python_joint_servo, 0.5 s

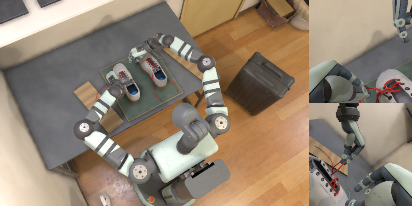R joints 103 27 72 60 31 -46 -103, 622 -67 933, 3 30 -95, 24 92 30, 9, tips 12 24 105, 13 54 106, 5 36 63, -8 34 56. L joints 105 30 75 103 51 33 -9, 597 56 900, 23 -33 -91, -97 -16 -19, 0, tips 12 -38 105, 14 -46 106, 5 -37 56, -8 -35 50. Torso joints 639. Base. Camera -30 280 2260, 27 -23 -94, -51 -86 6
right.servo_j([1.791, 0.473, 1.265, 1.048, 0.537, -0.804, -1.791])
right.gripper.move(0.009)
right.move_thumb(0.012, 0.024, 0.105)
right.move_index(0.013, 0.054, 0.106)
right.move_middle(0.005, 0.036, 0.063)
right.move_ring(-0.008, 0.034, 0.056)
left.servo_j([1.836, 0.523, 1.307, 1.790, 0.894, 0.580, -0.165])
left.gripper.move(0.000)
left.move_thumb(0.012, -0.038, 0.105)
left.move_index(0.014, -0.046, 0.106)
left.move_middle(0.005, -0.037, 0.056)
left.move_ring(-0.008, -0.035, 0.050)
torso.move(0.639)
base.move(0.000, 0.000, 0.000)

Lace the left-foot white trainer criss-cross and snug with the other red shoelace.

right.move_middle(0.005, 0.036, 0.062)
right.move_ring(-0.008, 0.034, 0.055)
left.servo_j([1.820, 0.516, 1.305, 1.792, 0.886, 0.599, -0.164])
left.move_thumb(0.013, -0.047, 0.102)
left.move_index(0.015, -0.037, 0.103)
left.move_middle(0.005, -0.037, 0.055)
